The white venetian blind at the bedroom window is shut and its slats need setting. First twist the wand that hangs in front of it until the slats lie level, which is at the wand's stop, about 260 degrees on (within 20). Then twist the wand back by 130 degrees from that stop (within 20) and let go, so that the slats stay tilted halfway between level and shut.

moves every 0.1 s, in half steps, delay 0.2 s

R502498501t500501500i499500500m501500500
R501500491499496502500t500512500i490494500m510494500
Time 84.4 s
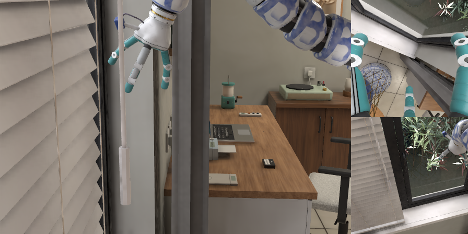C514 R478549537459590516512488599142t500418647i571541647m429541647e566513526

R499500477498488507500
R498500467499484511500t500510499i491495499m509495499
R500502465499484511500t500507499i491495499m509495499e520530504
R501504462497484511500t500506500i490495500m510495500e513536509
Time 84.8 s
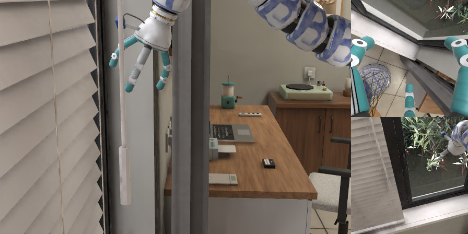C514 R477549534457589513508489599125t500429647i561535647m439535647e567513526

R498502467497484511500t500505500i490494500m510494500e505546524
R498500467497482511500t500506500i489494500m511494500e496550535
R499506463497480509500t500507500i490494500m510494500e487556546
R500508458497480509500t500508500i490494500m510494500e487558552
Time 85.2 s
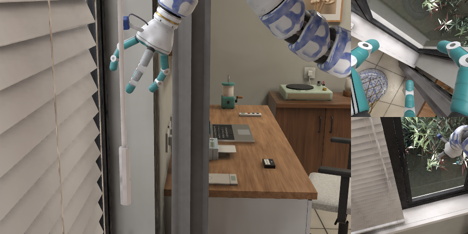C514 R476549528449586508499491600103t500437647i550529647m450529647e570519527

R501510456495478512500t500509500i490494500m510494500e487554554
R501512449496474514500t500509500i490494500m510494500e490554555
R502518439494470514500t500509500i496497500m504497500e485560565
R502522432493466517500t500511500i496497500m504497500e476564570
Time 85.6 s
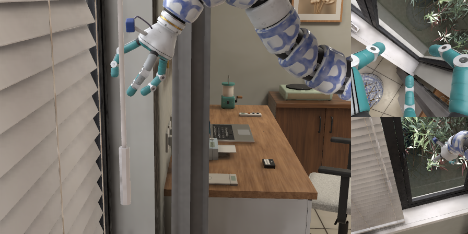C514 R476551520443582500487491599077t500447646i538522647m462522647e568529535

R504528430490464516500t500512500i497498500m503498500e477564570
R506530431488464516500t500504500i493496499m507496499
R509534428486462517500t500514497i478488493m522488493
R513534425487460519500t500506499i493496498m507496498
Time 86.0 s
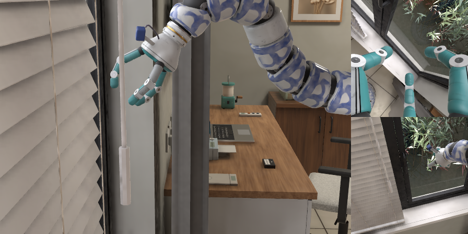C514 R476555508437576485469492595060t500461647i532518647m468518647e565540546

R514536424485460519500t500501501i506504502m494504502
R515538426482460518500
R515538426481460519500t500497501i508505502m492505502e488584537
R518538428481460519500e490586528
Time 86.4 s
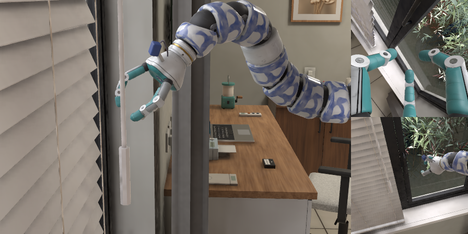C514 R478561494435568465448494585047t500466646i526515646m474515646e563551554

R518532428476462518500
R518530430476464518500
R517530434474464518500
R514526435472466519500
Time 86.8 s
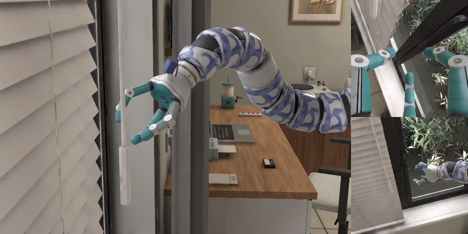C514 R482567480439556444430497572056t500464647i531518647m469518647e562564558

R510520438470468518500
R508514437470470518500
R503506441468472518500
R498500446468474518500
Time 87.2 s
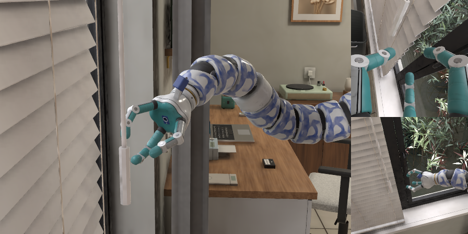C514 R484572468448540424417500556056t500464647i531518647m469518647e563578559

R493498458473480515500
R493494469478488511500
R495492483488494508500
hold
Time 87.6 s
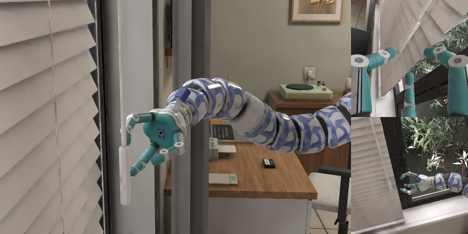C514 R484572458458522412410500543056t500464647i531518647m469518647e562588555

R501498498
hold
hold
hold
hold
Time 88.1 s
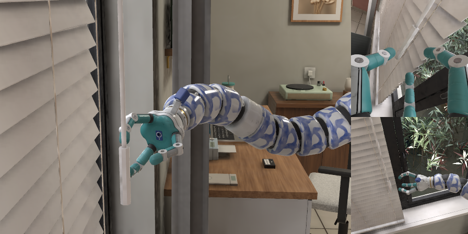C514 R484572457459518411409500542056t500464647i531518647m469518647e562589553

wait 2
R499498482t500505500i496497500m504497500
R495500462
R488500447498500501500t500505500i496497500m504497500
R485502446t500505500i496498500m505498500
R485504452t500505500i495498500m505498500
R488506462t500505500i495498500m505498500
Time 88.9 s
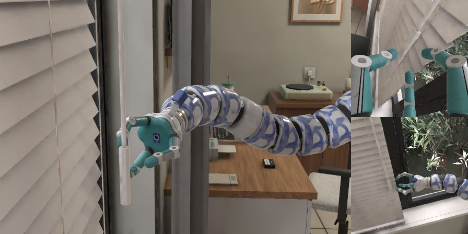C514 R482572452459517410409500541047t500469647i528516647m472516647e561588549

R489504472t500505500i496497500m504497500
R494500479t500505500i496497500m504497500
R498500486t500505500i496497500m504497500
Rt500501500i495498500m505497500
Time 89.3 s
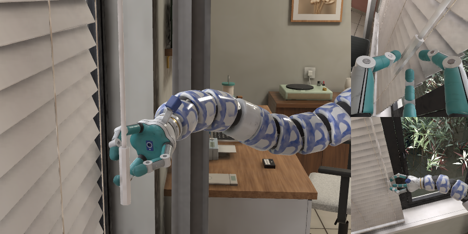C514 R480573444459517410409500541035t500475647i522513647m478513647e560586542

R501502496i495498500m505497500
Rt500499500i495497500m505497500
Ri495497500m505497500
Ri495497500m505497500
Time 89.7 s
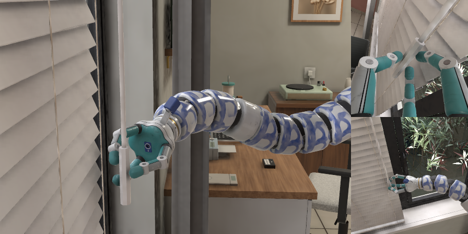C514 R479573442459517410409500542026t500478647i517510647m483510647e560585540

Ri495497500m500500499
Rt500505498i496497497m504497497
Rt500510496i491494494m510493494
Rt500515494i486491490m516490491
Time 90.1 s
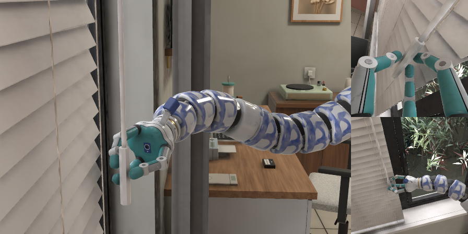C514 R479573442459517410409500542020t500476647i513508648m487508647e560585540

R502498501t500514494i487490491m514490492
Rt500514494i490490493m509491494
Ri493490495m506491495
R502498501500502500500i494490495
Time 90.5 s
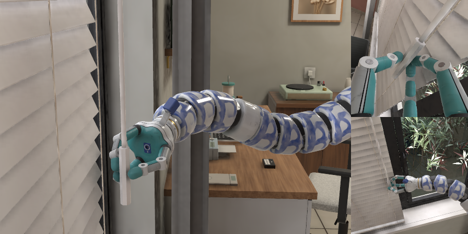C514 R479573442459517410409500542012t500479646i507508644m493507644e560585540

R504500501500508500500i494489495m506490495
R504500501500518500500
R506500500500530500500
R508500500500538500500i494489494m504490495
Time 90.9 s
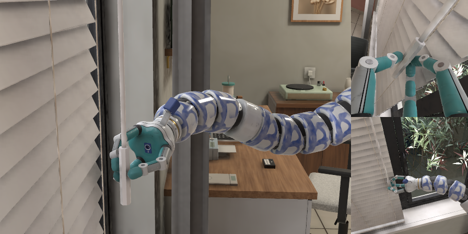C514 R479573442456517412410500544011t500479646i507507645m493506644e560585540

R510500497500544500500
R510500497500546500500
R510500497501546502500i495489494m503490496
R509498495501546502500
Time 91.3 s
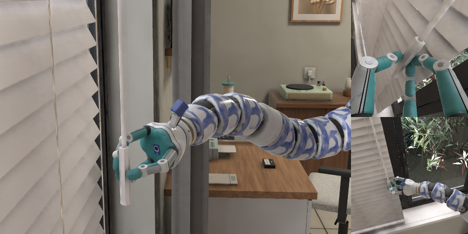C514 R479573443438518424423501563011t500478647i508506644m494505644e568588536

R509498495501546502500t500515493i496489495m502490497
R509498495501546502500
R509498495501548502500
R506498494501548502500i497489496m501490497
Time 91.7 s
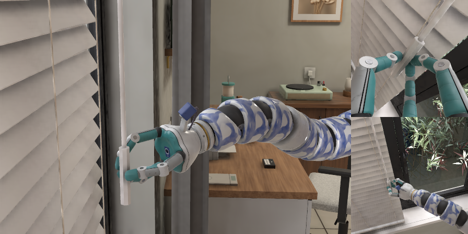C514 R480573443420518443442501582011t500478647i508506644m493505644e578586529

R506498494501548502500
R506498494501548502500e548498385
R505500494500548500500e544492378
R505498494500548500500
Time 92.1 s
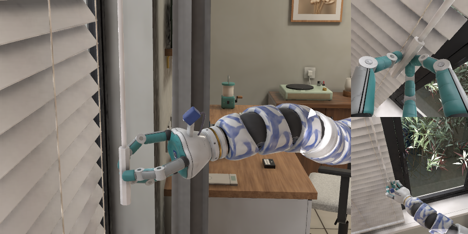C514 R481573443407517467467500594011t500478647i508506644m493505644e587584514

R505498494500538500500
R505496494500528500500t500517492i498489496m500491498e525474432
hold
R501496498
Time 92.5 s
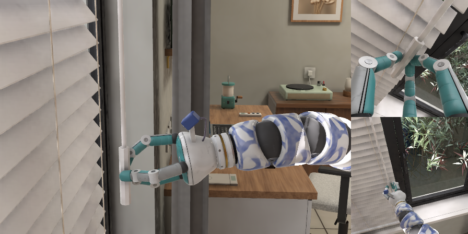C514 R481573442402517491491501600011t500477647i508506644m493505644e595581495

hold
hold
hold
R501498498501498502500t500509497i498495499m501496499
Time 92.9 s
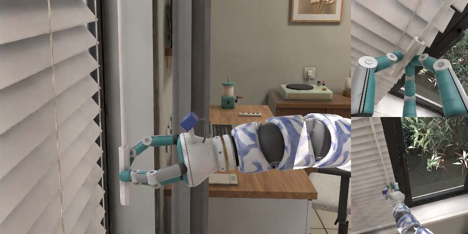C514 R481573442402517496496501600011t500478646i508506644m493505644e596580490

R501498498501496502500t500501500i499500500m501500500
R500498500500490500500t500498500i502501500m498501500
R499498502500482500500t500496500i504501500m496501500
R495498504500470500500t500492499i512504500m486505500
R495500506500462500500t500495500i516505501m483506501
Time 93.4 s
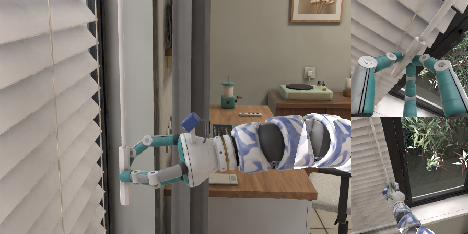C514 R481573442402517493493500600015t500476647i508508645m493507644e596581492

R496500507500456500500t500501500i515505501m483506502
R496498507498452501500t500503500i506503501m493503501
R496496507499452502500i501501501m500501501
R494500508499452502500
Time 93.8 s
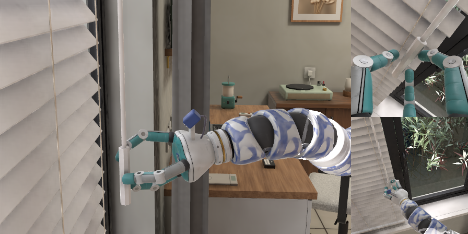C514 R481573442406518471471500596039t500472647i524513646m476513646e590587504

R494494506499452502500
R494494506498452501500
R494496508498452501500
R494496508498452501500
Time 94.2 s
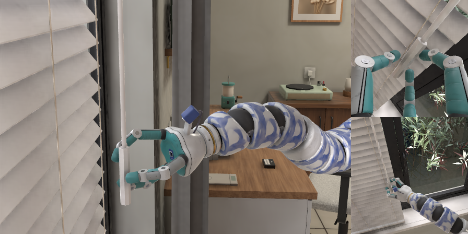C514 R480574442417518447446500584038t500473646i523514646m477514646e582591520

R494494506498452501500
R494494506498452501500
R495492504498452501500
R495492506499452502500
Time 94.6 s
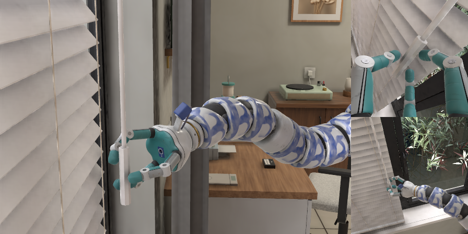C514 R479574442435518426425501566037t500473646i523514646m477514646e572591531

R497492503499452502500
R497494503498452501500
R497490503500460500500
R499492504500472500500
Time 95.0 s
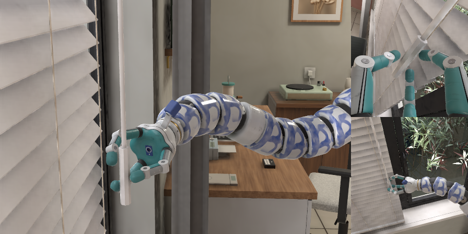C514 R479574442458517411410500543037t500473646i523514646m477514646e562588538

R503490503500484500500
hold
hold
hold
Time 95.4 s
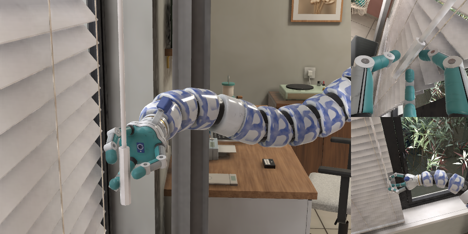C514 R479573442473517405404501528037t500473646i523514646m477514646e553581541

Rt500504500i496498500m503497500
hold
Rt500504500i496498500m504498500
Rt500504500i496497500m504498500
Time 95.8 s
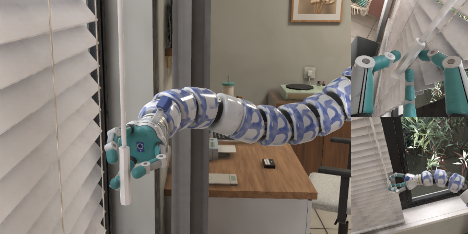C514 R479573442473517405404501527034t500476646i522513646m478512646e552581542

Rt500504500i496497500m504498500
Rt500499500i496497500m504498500
Ri496497500m504498500
Rt500504499i497498499m503498499
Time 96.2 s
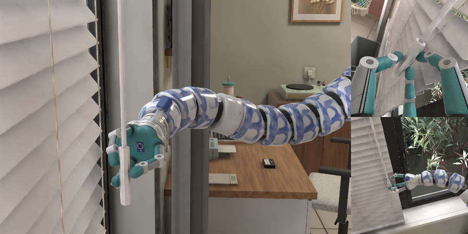C514 R479573442473517405404501527025t500479647i517510647m483510647e552581542

R502500499t500510497i491495495m508495495
Rt500514495i486492492m513492492
Rt500514494i486491491m513491492
R502500501501508502500t500514494i490491494m509492495
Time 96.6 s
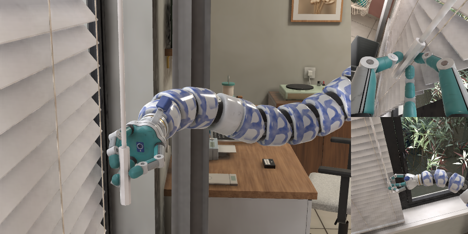C514 R479573442473517405404501527018t500480647i513509645m487509645e552581542

R502500501500518500500t500515493i494491495m505493497
R504500501500530500500i496491496m503493497
R506502500500540500500
R508500498501544502500
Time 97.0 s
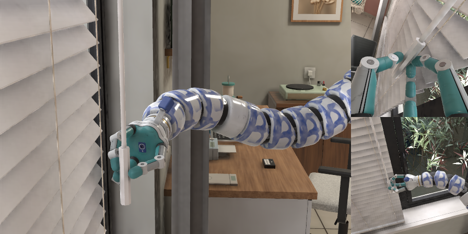C514 R479573442467517407406501533012t500480647i508508643m493507643e554582541

R508502498501546502500i497490496m502492498
R508500498501546502500
R508502498498548501500
R508502498498548501500
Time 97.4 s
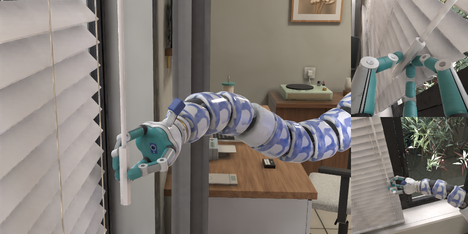C514 R479573442445518419417500556012t500479647i508507643m493507643e565589536

R507500496499548502500i498490497m501492498
R507500496501548502500
R505500496501548502500t500517492i498489496m499492498
R505500494500548500500
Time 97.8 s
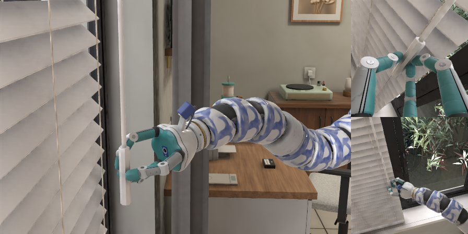C514 R480573442424518437436501577012t500479647i509507644m493507643e576592528

R505500494500548500500
R505500494500548500500
R505500494501548502500i499489497m499492499
R503500495501548502500
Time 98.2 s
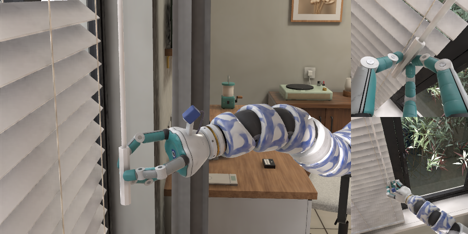C514 R481573442410518460460501592012t500479647i509507644m492507643e585591514

R503500495500548500500
R503500495502540499500m498492499
R501498498502528499500
hold
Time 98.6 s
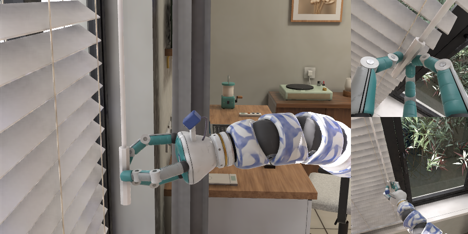C514 R481573442402517487487501599012t500480646i509507644m492507643e593586498

R500500500500508500500
hold
hold
hold
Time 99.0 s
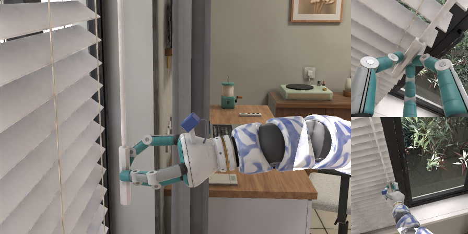C514 R481573442401517496496500600012t500480646i509507644m492507643e596581490

R499498502500498500500t500513494i497495498m498494500
R499498502500494500500t500504498i500497499m499498500
R497500503500488500500t500499500i501500500m499500500
R497500505499482498500t500497500i504501500m497501500
